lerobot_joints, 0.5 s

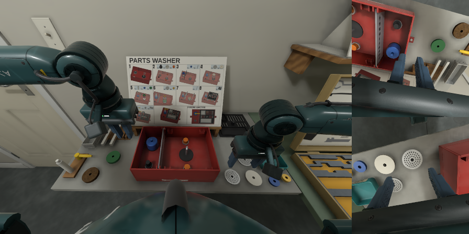R joints 107 64 -111 139 90 -81 76, 300 -221 100, 1 -1 -100, 2 100 -1, 67. L joints 117 48 -100 129 -75 85 -101, 344 154 200, 10 -1 -99, 2 100 -1, 20. Torso joints 363. Base. Head 0 42. Camera 113 0 478, 74 0 -67, 0 -100 0
{"right_j1.pos": 106.6, "right_j2.pos": 63.7, "right_j3.pos": -110.6, "right_j4.pos": 139.4, "right_j5.pos": 89.9, "right_j6.pos": -81.3, "right_j7.pos": 75.8, "right_grip.pos": 61, "left_j1.pos": 117.3, "left_j2.pos": 48.2, "left_j3.pos": -100.2, "left_j4.pos": 129.5, "left_j5.pos": -75.1, "left_j6.pos": 85.2, "left_j7.pos": -101.4, "left_grip.pos": 18, "t1.pos": 362.9, "forward.pos": 0.0, "left.pos": 0.0, "turn_left.pos": 0.0, "pan.pos": 0.0, "tilt.pos": 42.1}

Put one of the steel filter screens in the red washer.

{"right_j1.pos": 100.4, "right_j2.pos": 62.4, "right_j3.pos": -114.3, "right_j4.pos": 139.2, "right_j5.pos": 80.6, "right_j6.pos": -76.9, "right_j7.pos": 77.8, "right_grip.pos": 61, "left_j1.pos": 119.3, "left_j2.pos": 67.0, "left_j3.pos": -101.4, "left_j4.pos": 125.6, "left_j5.pos": -72.1, "left_j6.pos": 95.7, "left_j7.pos": -122.6, "left_grip.pos": 18, "t1.pos": 363.1, "forward.pos": -0.2, "left.pos": 0.1, "turn_left.pos": 0.0, "pan.pos": 0.0, "tilt.pos": 42.1}
